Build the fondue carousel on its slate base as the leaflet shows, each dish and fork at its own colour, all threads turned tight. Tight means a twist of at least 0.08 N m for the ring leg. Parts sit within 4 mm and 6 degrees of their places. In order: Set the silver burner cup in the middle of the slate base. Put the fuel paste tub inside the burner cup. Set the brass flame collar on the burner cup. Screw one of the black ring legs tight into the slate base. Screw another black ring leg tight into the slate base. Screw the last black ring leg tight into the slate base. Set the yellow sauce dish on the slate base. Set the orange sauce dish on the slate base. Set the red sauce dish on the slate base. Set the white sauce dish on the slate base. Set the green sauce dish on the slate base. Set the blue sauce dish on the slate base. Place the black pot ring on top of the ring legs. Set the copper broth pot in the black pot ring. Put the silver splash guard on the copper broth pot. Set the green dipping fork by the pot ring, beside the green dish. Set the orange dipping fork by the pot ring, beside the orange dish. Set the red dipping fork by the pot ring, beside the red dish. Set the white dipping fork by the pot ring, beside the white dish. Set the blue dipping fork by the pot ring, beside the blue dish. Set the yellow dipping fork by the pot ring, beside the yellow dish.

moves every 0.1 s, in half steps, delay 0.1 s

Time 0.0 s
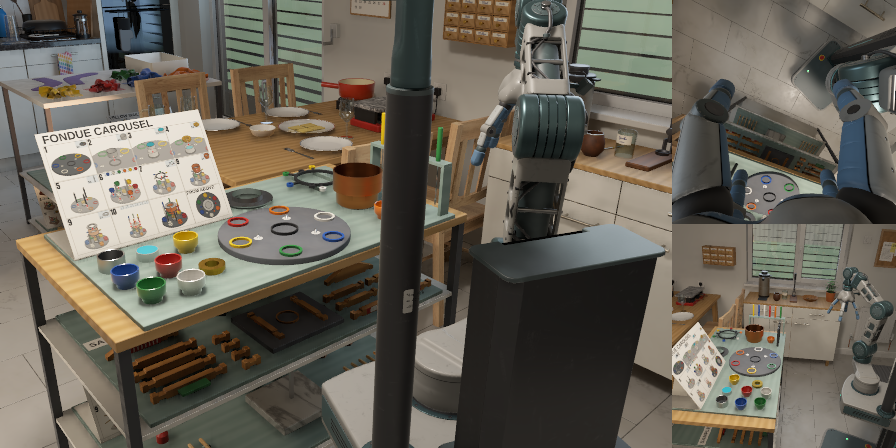C523 R587587547500600500406500465161t500407658i593500658m500593658r407500658e577559486

hold
R500494500
R500482500e500482500
R500464500e500464500
R500450500e501454502
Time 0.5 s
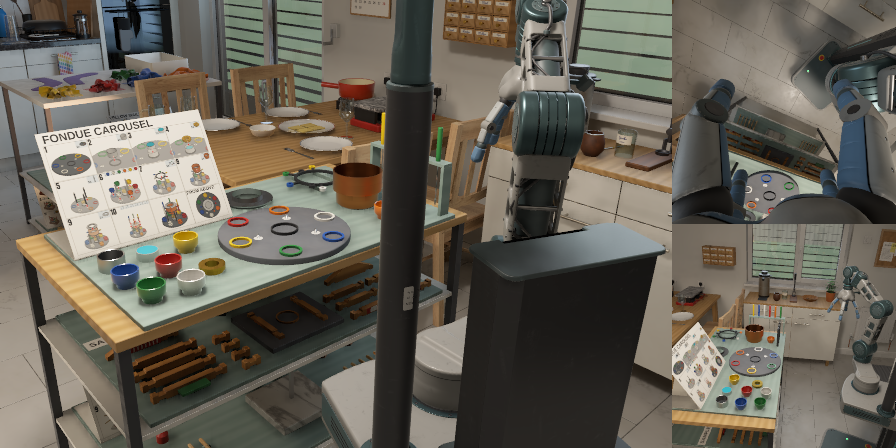C523 R587584548500600500406500465161t500407658i593500658m500593658r407500658e577558487

R500446500e500456504
R500454500e499456503
R500462500e499456498
R500472500e500460491
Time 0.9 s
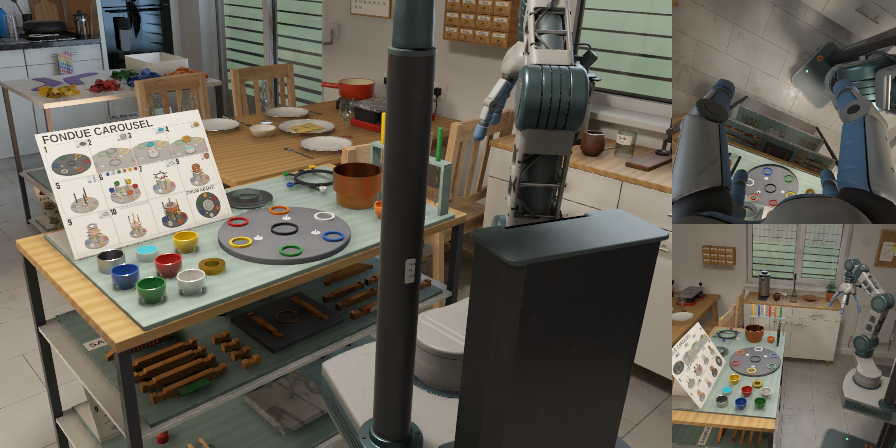C523 R587574548500600500406500465161t500407658i593500658m500593658r407500658e577548488

hold
hold
hold
hold
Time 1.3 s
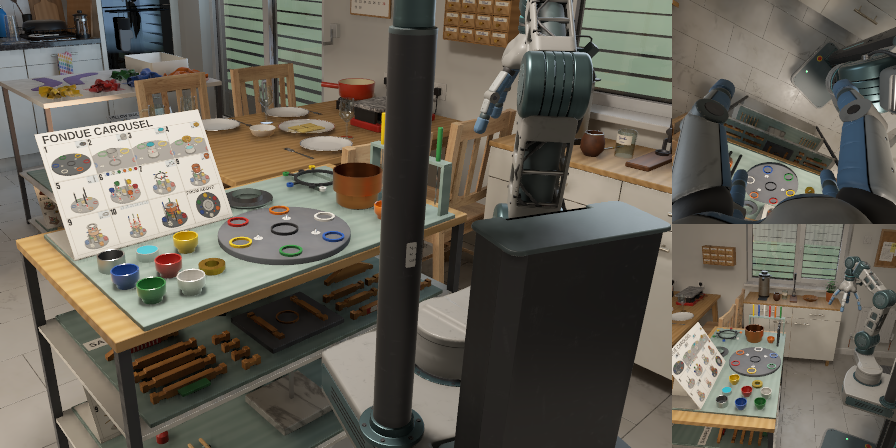C523 R587571547500600500406500466161t500407658i593500658m500593658r407500658e577543486

hold
B500500499
B500500492
B500500480
B500500466
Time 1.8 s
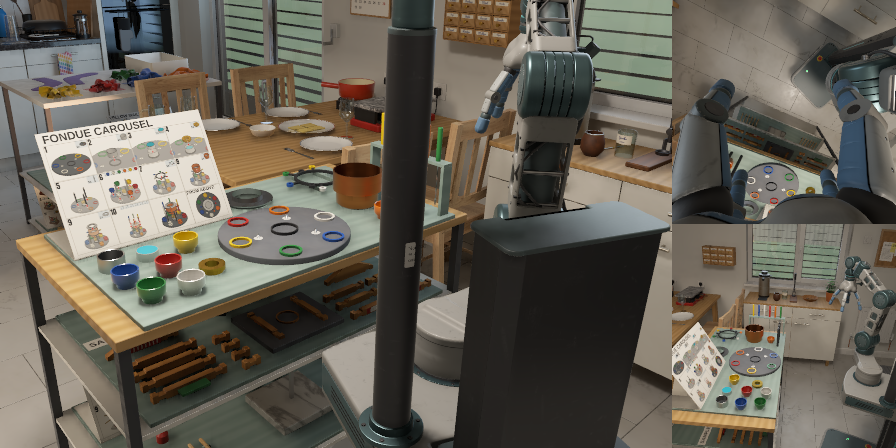C523 R588571547500600500406500467161t500407658i593500658m500593658r407500658e577543486

R502500499 B500500455
B500500445
B500500438
B500500431
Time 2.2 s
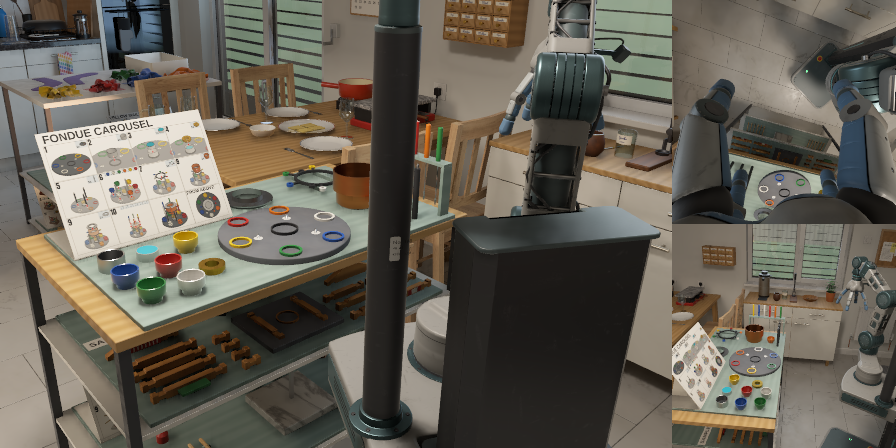C523 R600571541500600500402500481161t500407658i593500658m500593658r407500658e581543483

B500500427
R502498499 B500500423
B500500423
B500500425
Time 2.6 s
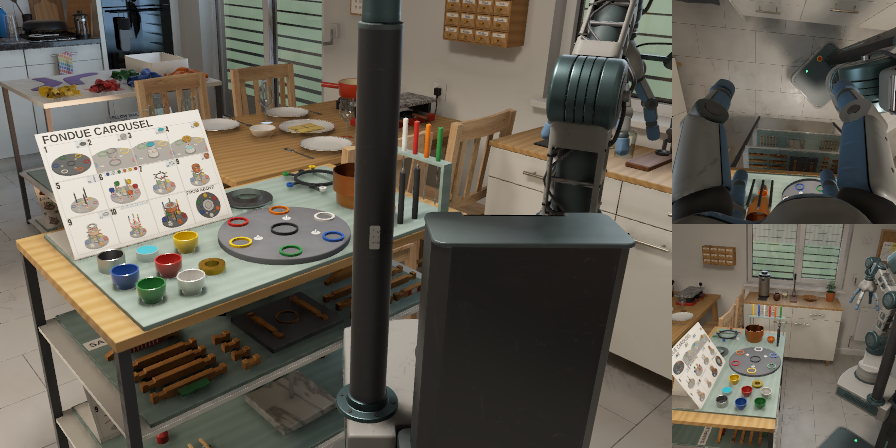C523 R618571528500600500400500503161t500407658i593500658m500593658r407500658e586543476

B500500429
R498500501 B500500434
B500500442
B500500452
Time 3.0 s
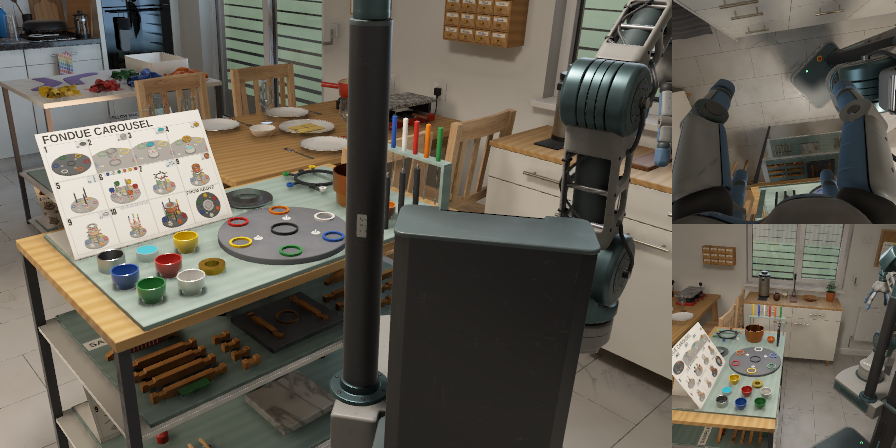C523 R631571512500600500403500524161t500407658i593500658m500593658r407500658e589543468

B500500462
B500500474
R498500501 B500500486
R499500503 B503500497
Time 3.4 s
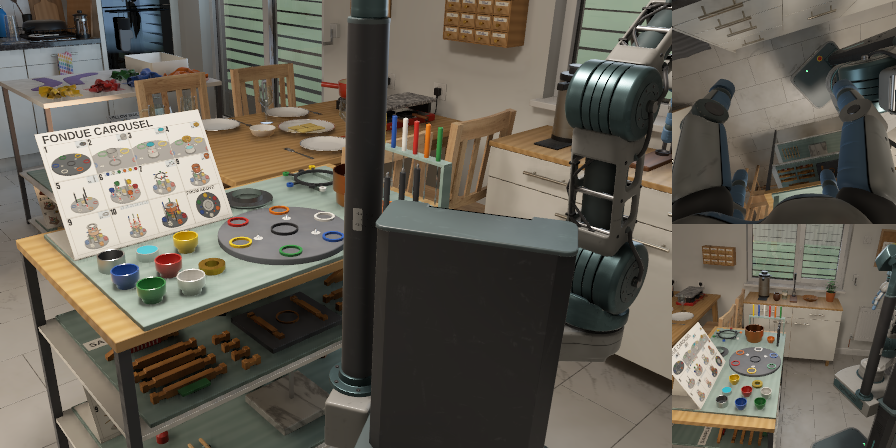C523 R636571504500600500406500534161t500407658i593500658m500593658r407500658e590543463

R499500503 B512500501
B525500501
B537500500
B548500500
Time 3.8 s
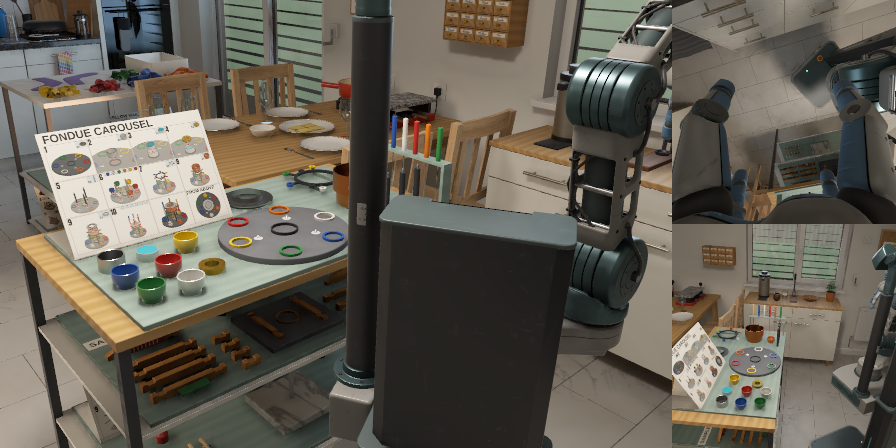C523 R639571510500600500406500534161t500407658i593500658m500593658r407500658e591543468

B556500500
B561500499
B563500499
B562500499
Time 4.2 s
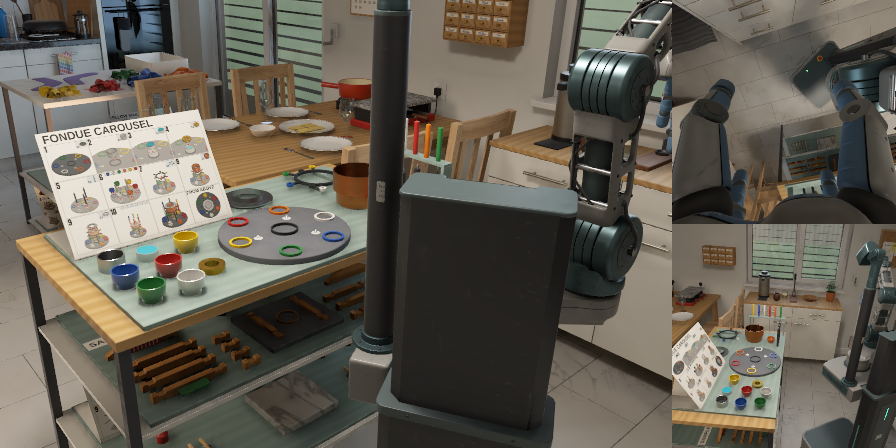C523 R647571534500600500406500534161t500407658i593500658m500593658r407500658e599543490

B558500499
B552500499
B543500500
B531500500
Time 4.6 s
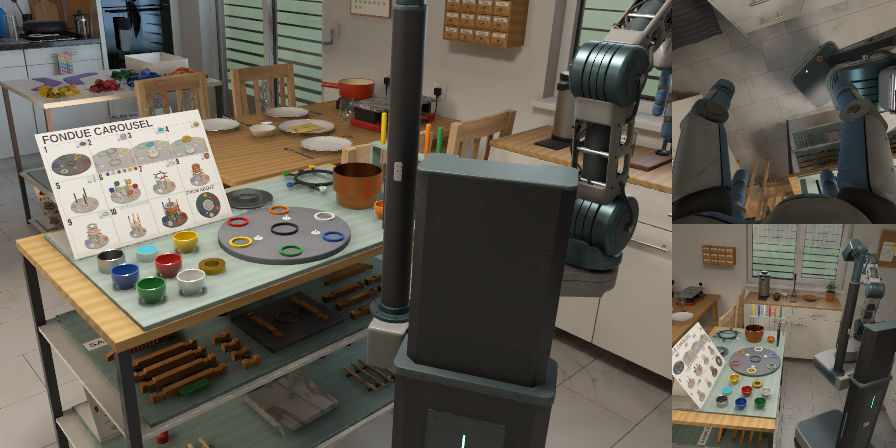C523 R656571557500600500406500534161t500407658i593500658m500593658r407500658e608543514

B519500500
B507500501
B502500506
B502500515
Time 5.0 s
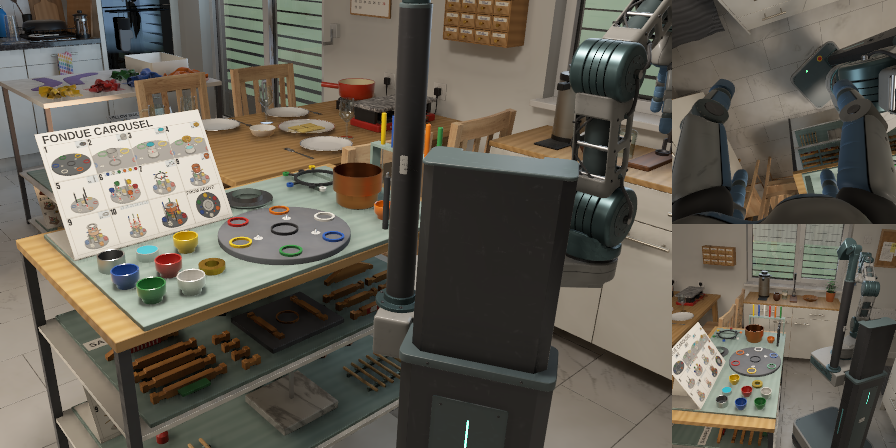C523 R658571563500600500406500534161t500407658i593500658m500593658r407500658e611543523

B505500526
B508500535
B510500543
R499500503 B512500551
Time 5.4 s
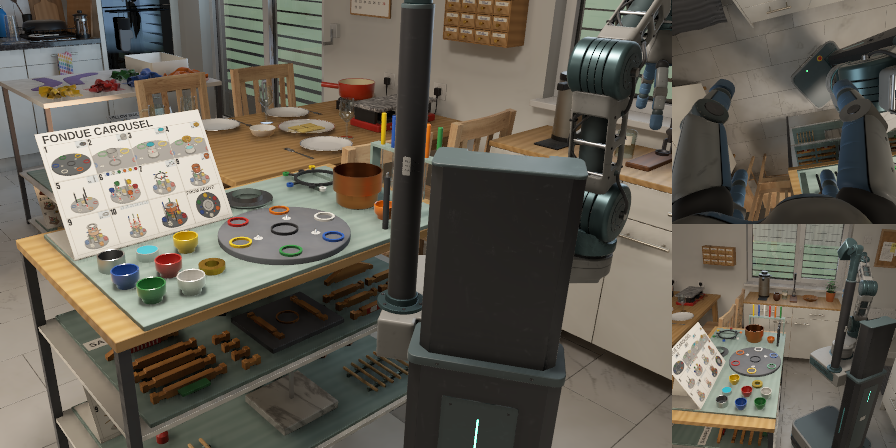C523 R655571572500600500404500526161t500407658i593500658m500593658r407500658e612543527

B514501558
B515501565
B516501569
B517501574
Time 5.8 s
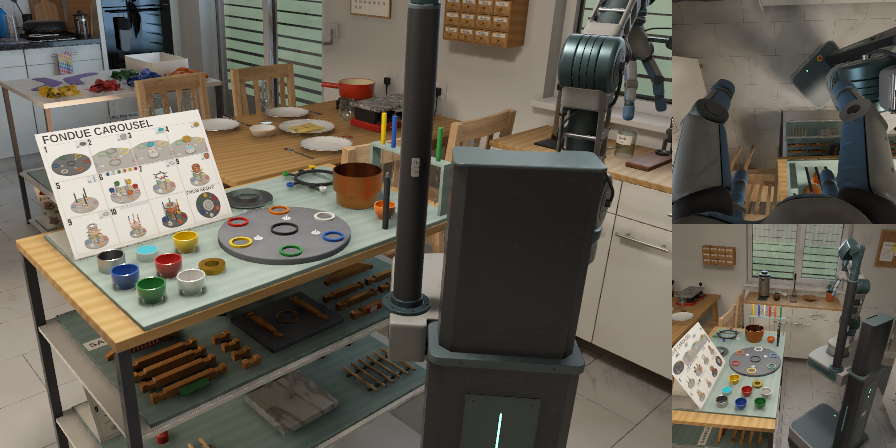C523 R645571593500600500400500508161t500407658i593500658m500593658r407500658e611543539

R498500501 B518501578
B519501581
B519502582
B519502582
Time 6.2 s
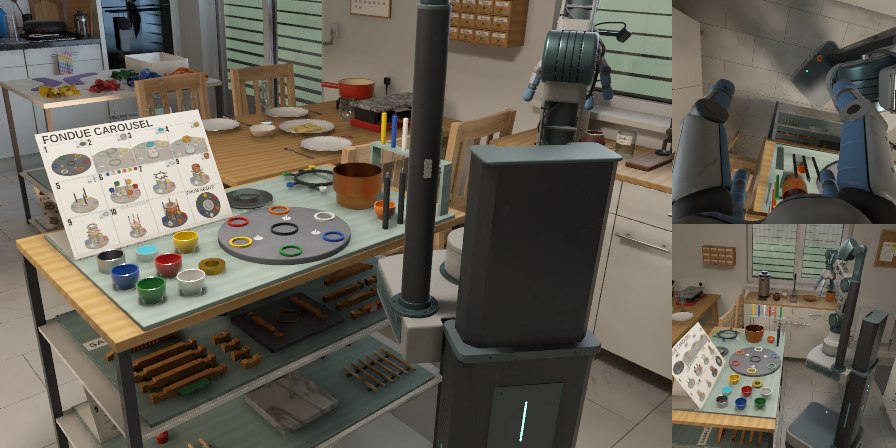C523 R627571615500600500401500485161t500407658i593500658m500593658r407500658e606543555

B519502580
B518501577
B517501575
B517501571
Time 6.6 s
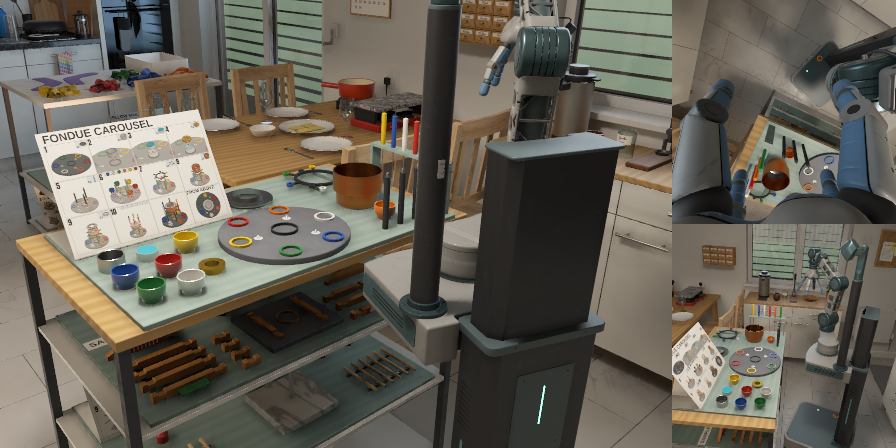C523 R603571633500600500408500462161t500407658i593500658m500593658r407500658e598543570

B516501566
R500500500 B514501559
B512501552
B510501544
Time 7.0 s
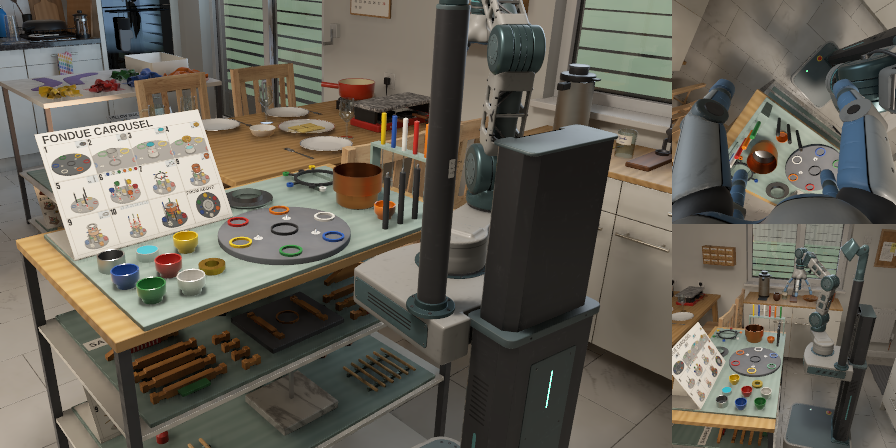C523 R582571643500600500417500444161t500407658i593500658m500593658r407500658e588543581

B508501535
R502500499 B507501527
B505501518
R503500501 B502500508
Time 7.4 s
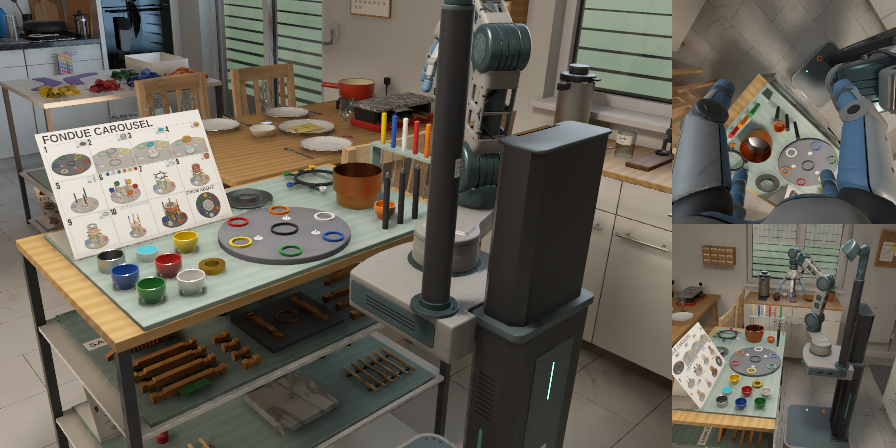C523 R570571647500600500423500436161t500407658i593500658m500593658r407500658e582543586

hold
hold
hold
hold
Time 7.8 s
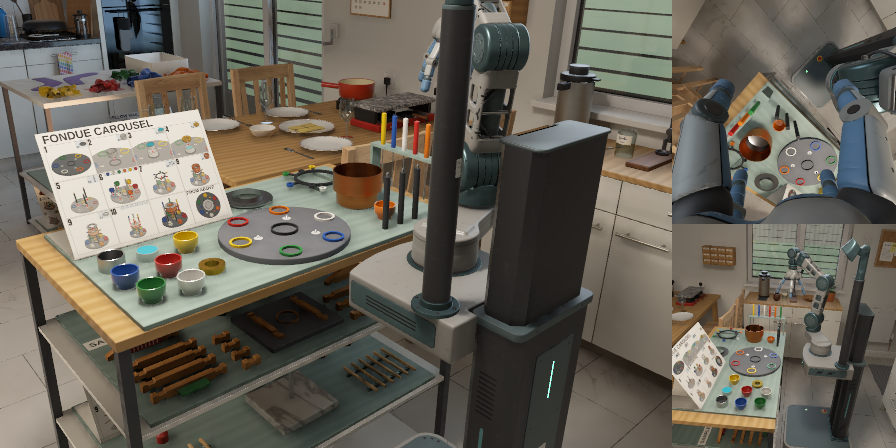C523 R570571647500600500423500436161t500407658i593500658m500593658r407500658e581543586

hold
hold
B505500500
B513500500
B518500500
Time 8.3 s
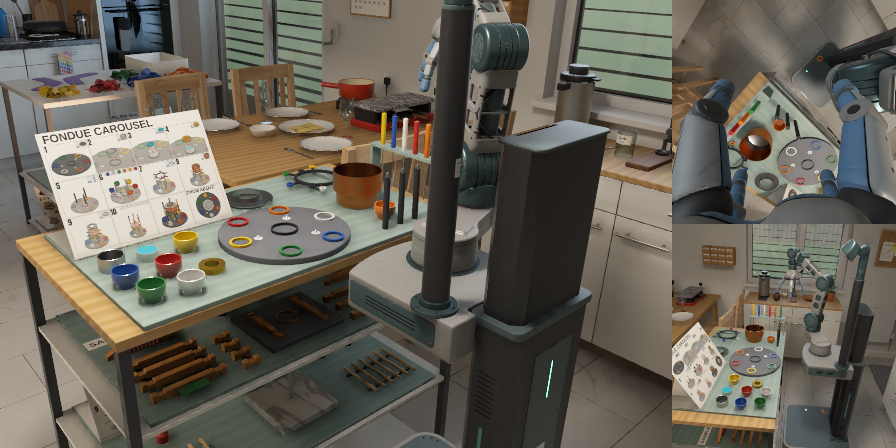C523 R569571647500600500423500436161t500407658i593500658m500593658r407500658e581543587

B513500499
hold
hold
hold
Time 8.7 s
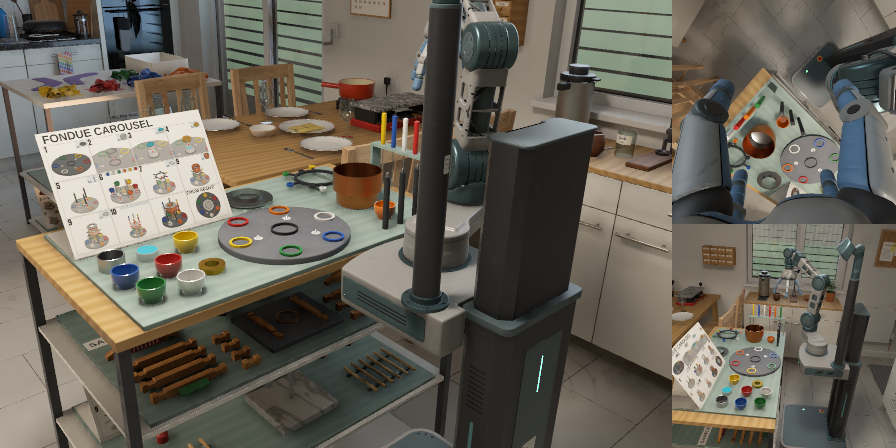C523 R566571651500600500423500436161t500407658i593500658m500593658r407500658e578543591

hold
hold
hold
R488502495t500508500i492500500m500492500r508500500
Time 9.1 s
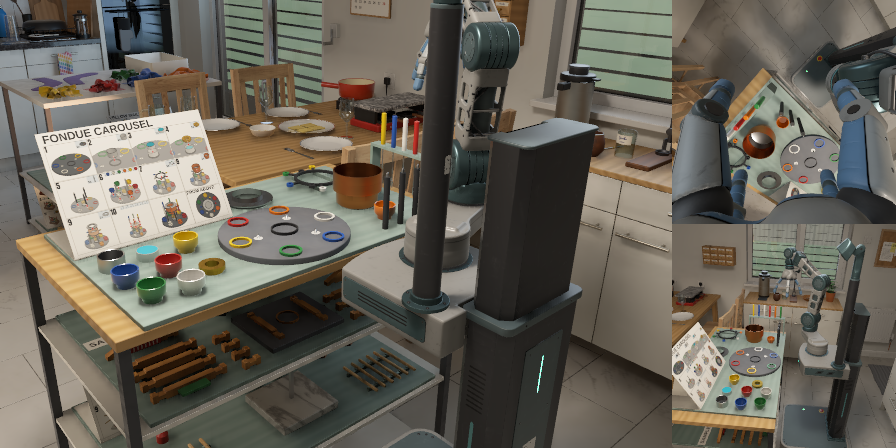C523 R566571651500600500423500436161t500407658i593500658m500593658r407500658e578543591

R472506489t500512500i488500500m500488500r512500500
R447516479t500511500i489500500m500489500r511500500
R425528470500498500500t500511499i490500499m500490499r510500499
R406540461t500511500i489500500m500489500r511500500
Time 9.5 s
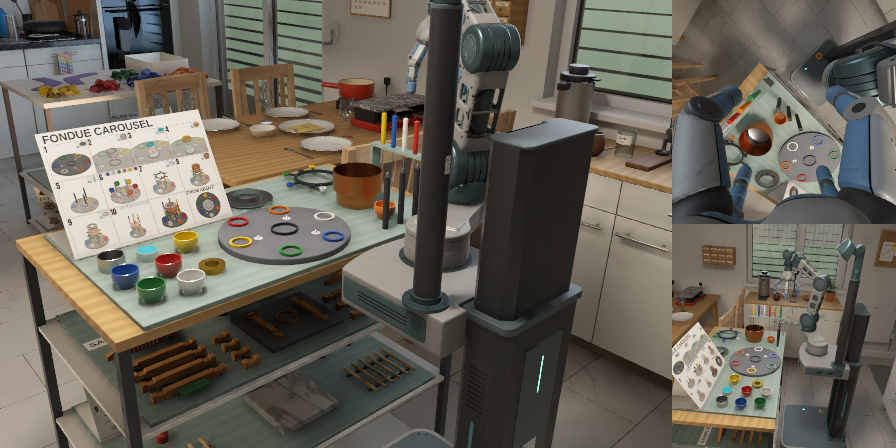C523 R559573648500600500423500436145t500419658i582500658m500582658r418500658e577544589

R392546457500496500500t500511500i489500500m500489500r511500500
R387548455498494501500t500512500i488500500m500489500r511500500
R386548453499494503500t500512500i489500500m500489500r511500500
R386550453499492503500t500511500i489500500m500489500r511500500
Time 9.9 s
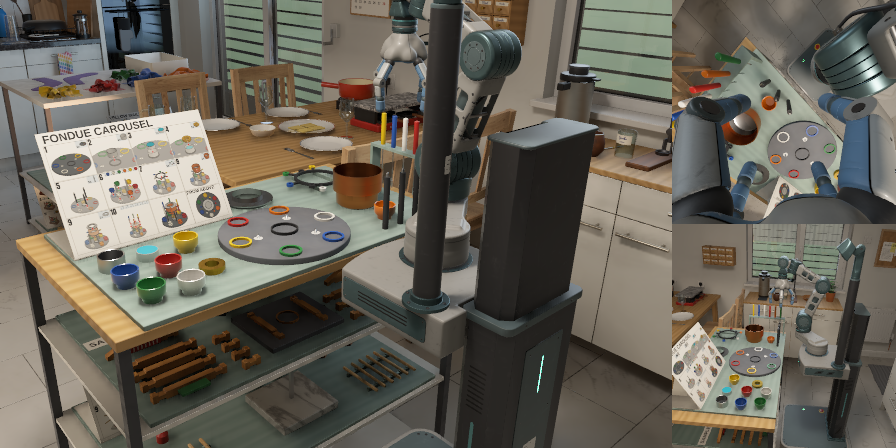C523 R537583639501600500425501433118t500433658i569500658m500570658r430500658e577547587

R386550453499492503500t500512500i489500500m500489500r511500500
R384550454498492501500t500512500i489500500m500489500r511500500
R384548454498492501500t500505500i489500500m500489500r511500500
R384548454499490503500t500505500i495500500m500495500r505500500
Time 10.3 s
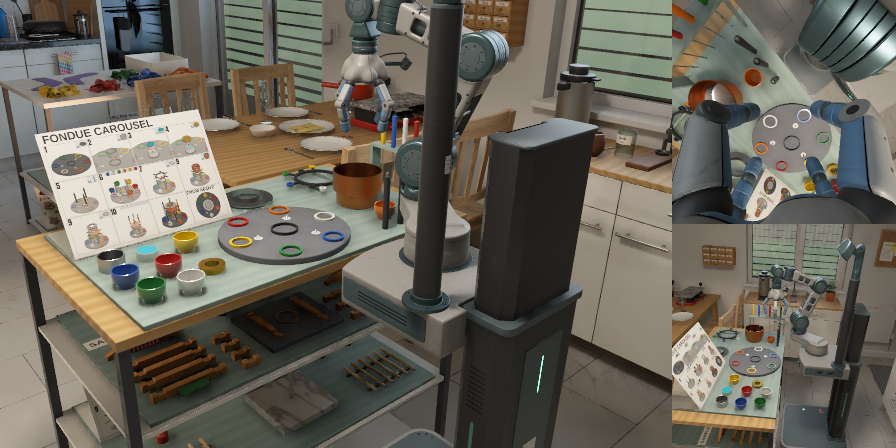C523 R513593630501600500429501430091t500447658i557500658m500557658r443500658e574548593

R384548454499490503500i495500500m500495500r505500500
R384546454501490502500t500504499i496500499m500496499r504500499
R382544453501490502500t500510498i485500497m500485497r515500497
R382540453501492502500t500503499i495500499m500495499r505500499
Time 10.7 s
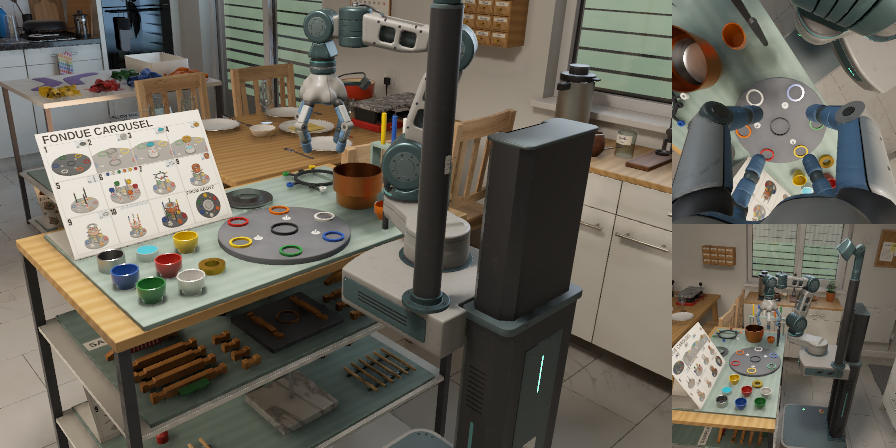C523 R490603620501600500434501425081t500451657i551500657m500551657r449500657e561545600

R382538453499492503500t500498500i501500500m500501500r499500500
R380538454499490503500t500495501
R378538455499490503500t500496501m500504501r496500501
R378536455501492502500
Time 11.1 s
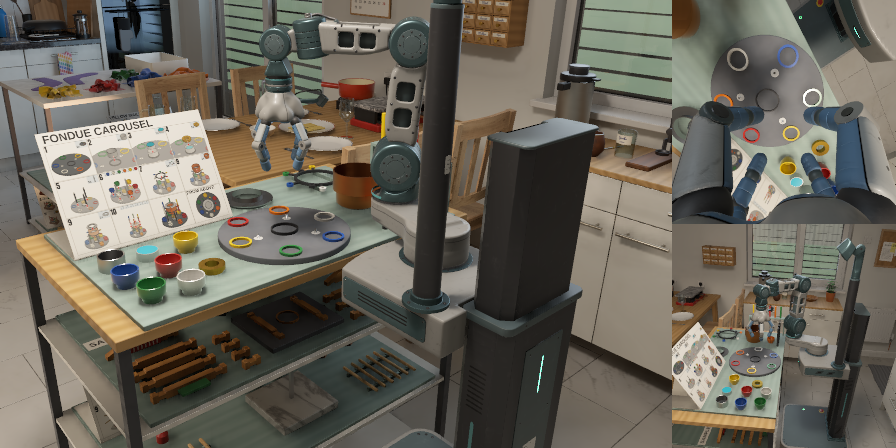C523 R465611610501600500439500421078t500452657i548500657m500548657r452500657e540543602

R378534455501492502500
R378532455499492503500
R376532456500492504500
R377534458500490504500
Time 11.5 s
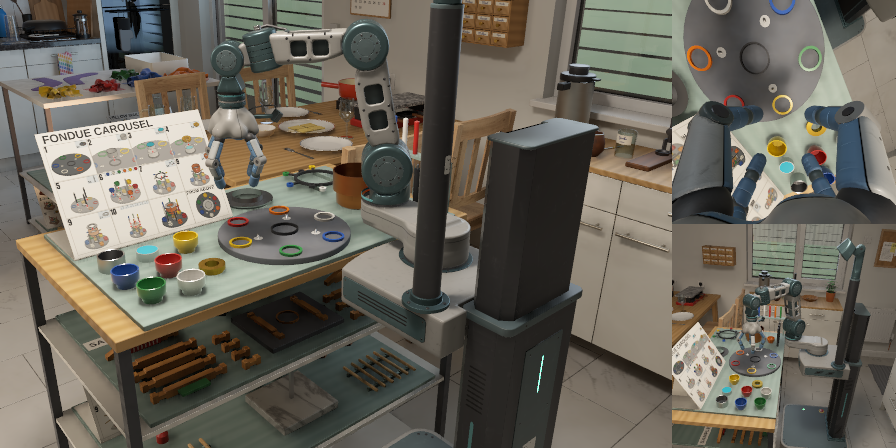C523 R441618601501600500443500418080t500450657i549500657m500549657r451500657e515544599

R378534455500490504500
R378536455501490506500
R379536457501492506500
R379538457501492506500
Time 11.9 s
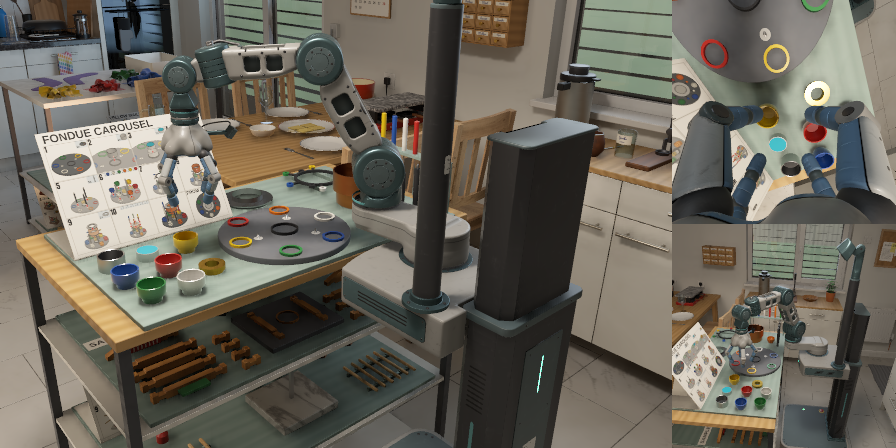C523 R416625591499600500449499414080t500450657i549500657m500549657r451500657e491551594

R379542457501492506500
R381548458501494506500
R385552460500496504500
R398556465500496504500
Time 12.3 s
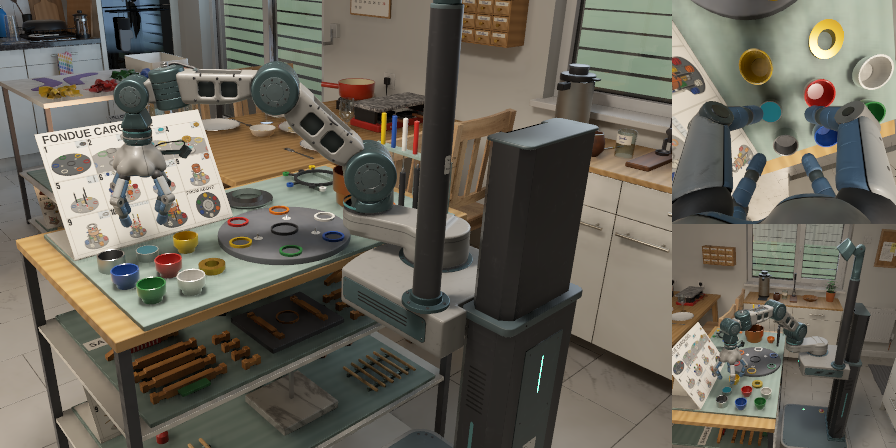C523 R392634582497600500453498412080t500450657i549500657m500549657r451500657e469564585

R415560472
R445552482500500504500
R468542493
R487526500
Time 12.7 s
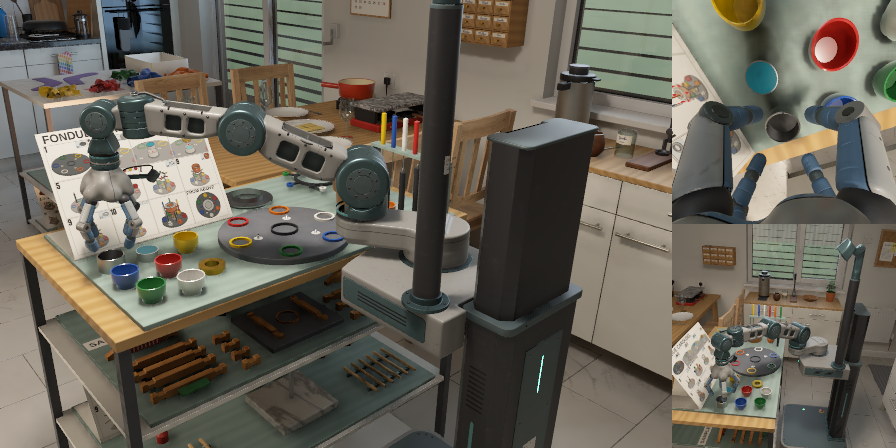C523 R377645576495600500454498411080t500450657i549500657m500549657r451500657e453583578

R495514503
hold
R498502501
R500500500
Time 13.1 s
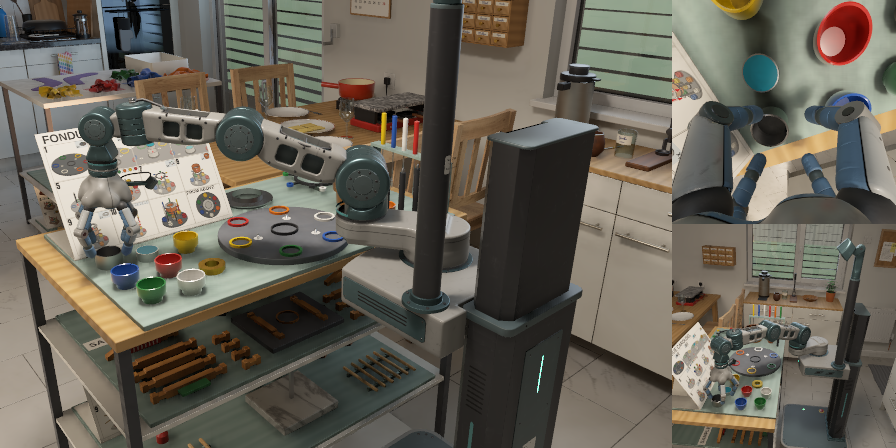C523 R376648576495600500454497411080t500450657i549500657m500549657r451500657e451586577

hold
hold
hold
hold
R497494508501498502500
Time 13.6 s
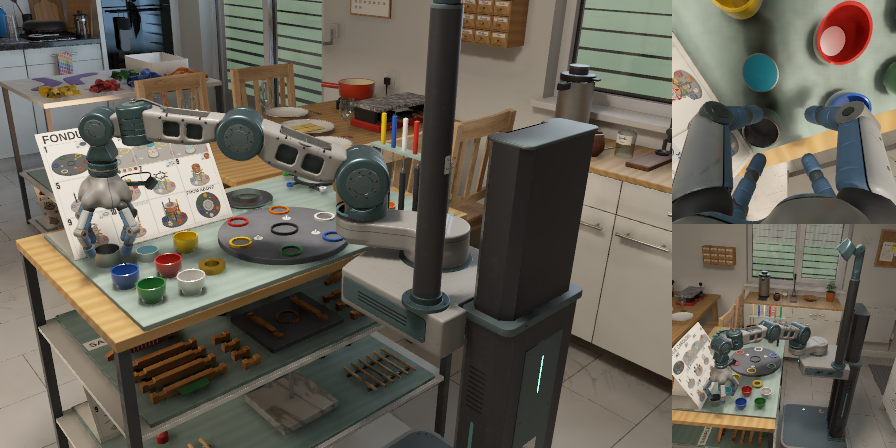C523 R376648576494600500454497411080t500450657i549500657m500549657r451500657e452586577

R494490516502496504500
R489492528503484505500
R486498536503474510500
R484500532503476510500
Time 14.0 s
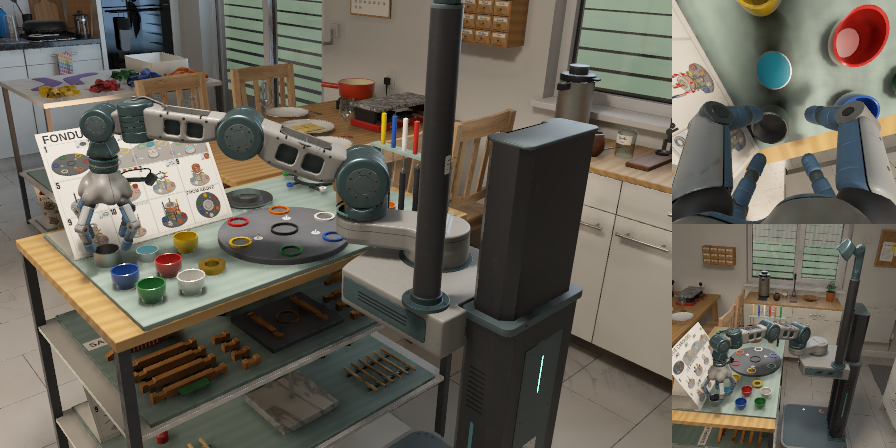C523 R374647580492600500462497408080t500450657i549500657m500549657r451500657e452586578

R486498522501484506500
R490502507
R494506501501498502500
hold
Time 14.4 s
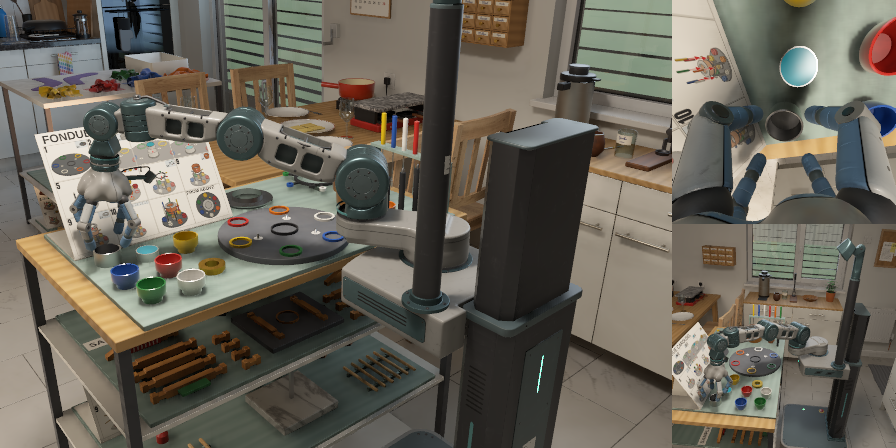C523 R371647584488599500471496404080t500450657i549500657m500549657r451500657e452587581

hold
R500500500
hold
hold
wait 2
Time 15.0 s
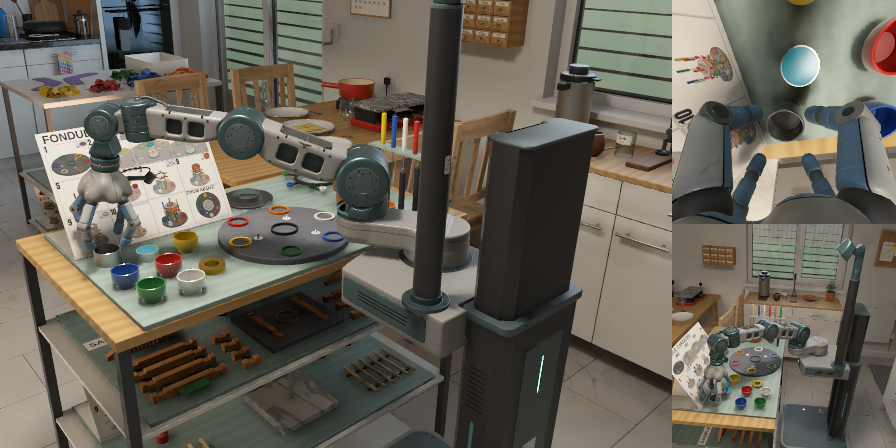C523 R371647584487599500471496404080t500450657i549500657m500549657r451500657e452587581

R500506500
R501516502
R503530501
R502536499t500506500i495500500m500494500r506500500
R500532500t500512500i489500500m500488500r512500500
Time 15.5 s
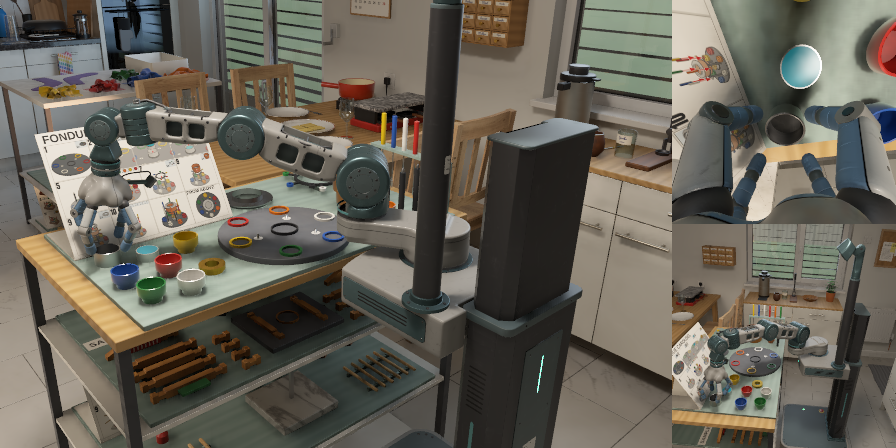C523 R371651584487599500471496404080t500450657i549500657m500549657r451500657e452587582

R500522500t500512500i489500500m500488500r512500500
R500510500t500512500i489500500m500488500r512500500
Rt500512500i489500500m500488500r512500500
R500500500t500501500i501500500m500499500r505500500
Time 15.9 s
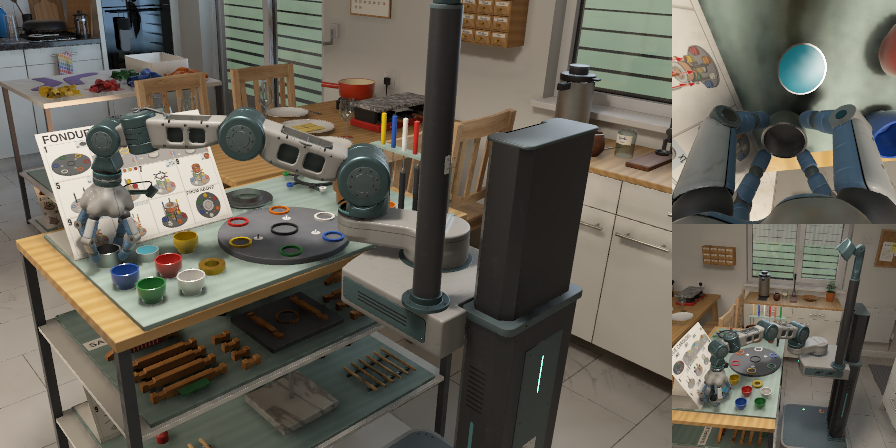C523 R371655584487599500471496404057t500463658i539500657m500538658r462500657e452587582

R500502500t500504498i494500498m500492497r507500497
Rt500509496i486500495m500485494r514500494
Rt500513495i480500493m500479492r518500492
hold
